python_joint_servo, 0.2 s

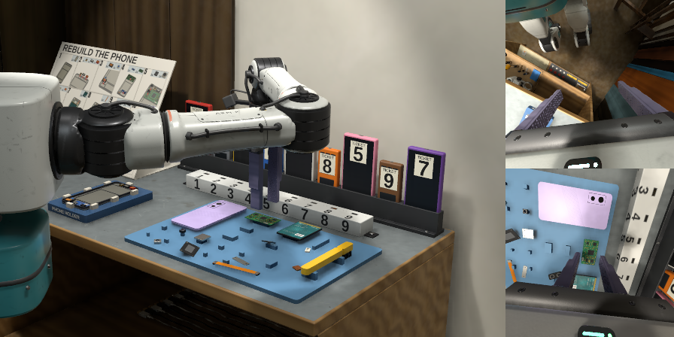R joints 98 79 -94 91 -89 94 -37, 426 -496 60, 0 0 -100, 76 -64 0, 44. L joints 116 45 -88 121 -64 97 -102, 337 159 181, 0 0 -100, 0 100 0, 128. Torso joints 265. Camera -1168 -424 639, 95 -3 -31, -3 -100 1
right.servo_j([1.704, 1.378, -1.637, 1.596, -1.545, 1.632, -0.651])
right.gripper.move(0.044)
left.servo_j([2.023, 0.784, -1.539, 2.117, -1.112, 1.697, -1.772])
left.gripper.move(0.128)
torso.move(0.265)

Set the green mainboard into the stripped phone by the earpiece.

right.servo_j([1.673, 1.381, -1.648, 1.604, -1.553, 1.592, -0.648])
